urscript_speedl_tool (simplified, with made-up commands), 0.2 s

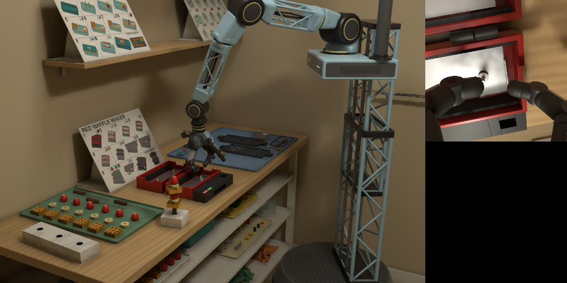R -49 758 2078, 5 100 8, 65 -9 75, 29, tips 0 -28 158, 30 115 165, 0 24 161, -30 118 163. Camera 825, 0 29 96, 100 0 0

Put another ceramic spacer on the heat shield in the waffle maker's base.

speedl(in_tool([0.141, 0.196, -0.045, 0.00, 0.04, -0.45]), a=5)
rq_move(201)
set_thumb([0.000, 0.001, -0.005])
set_index([0.000, 0.022, -0.020])
set_middle([0.000, 0.000, 0.000])
set_ring([0.000, 0.009, -0.008])
